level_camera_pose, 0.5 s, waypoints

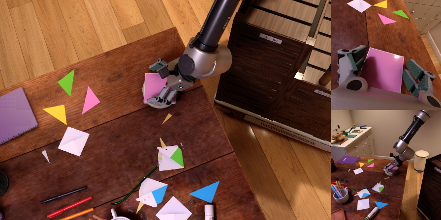R -69 1130 484, -67 74 2, 4 0 100, 99. Camera 1934, -3 94 34, 100 3 0
R483782371433574502504500600099

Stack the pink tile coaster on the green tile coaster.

R483783371433575503503500600112
